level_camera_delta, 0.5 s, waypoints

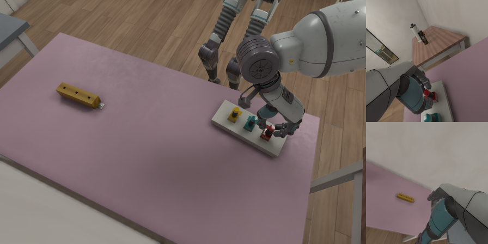R -321 240 743, 0 100 0, -60 0 -80, 119, tips 21 -14 152, 30 130 154, 6 130 155. L 265 568 287, 0 100 -1, -94 0 33, 24, tips 21 -36 153, 34 -80 154, 9 -80 154. Camera 648, -1 88 48, 100 1 0

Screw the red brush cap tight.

R500500500t500500500 L500500500500503500493t500497500i500503500m500505500
